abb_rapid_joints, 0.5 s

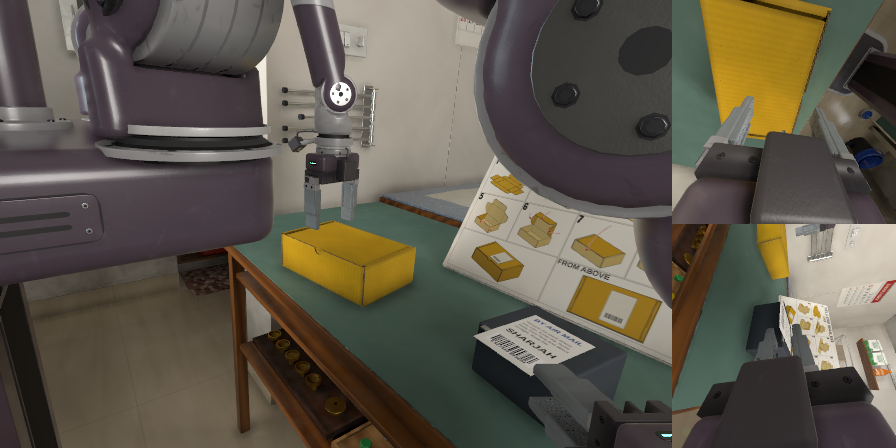R joints 70 66 60 30 -127 -98 -72, 316 -371 87, 53 84 -11, 5 9 99, 24. L joints -19 20 41 101 0 18 -61, 368 80 129, 0 0 -100, -98 -18 0, 82. Torso joints 742. Base. Camera -12 -483 328, 55 78 -30, 83 -56 4
T_ROB_R: MoveAbsJ [69.6,66.5,60.2,29.8,-127.1,-98.3,-71.6], vmax, fine, tool0;
T_ROB_R: g_MoveTo 23.9;
T_ROB_L: MoveAbsJ [-19.2,20.1,41.1,101.2,0.2,17.6,-60.7], vmax, fine, tool0;
T_ROB_L: g_MoveTo 81.7;
Set_torso [742.0];
Set_base [0.0,0.0,0.0];

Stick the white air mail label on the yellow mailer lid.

T_ROB_R: MoveAbsJ [65.2,64.4,64.0,32.0,-123.0,-94.3,-74.0], vmax, fine, tool0;
T_ROB_R: g_MoveTo 0.0;
T_ROB_L: MoveAbsJ [-19.1,20.2,41.1,101.2,0.2,17.7,-60.8], vmax, fine, tool0;
Set_base [-0.1,0.1,0.0];
